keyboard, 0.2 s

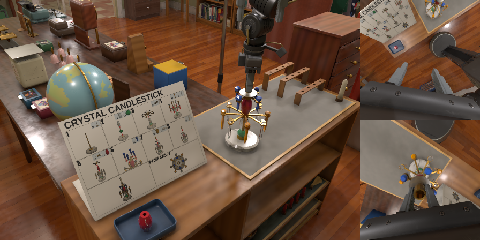R 231 479 907, 0 100 0, -14 0 -99, 27. L 152 158 590, 0 100 0, 100 0 -9, 62. Camera 728, 0 56 83, 100 1 0

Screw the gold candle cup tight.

R> e24 x5
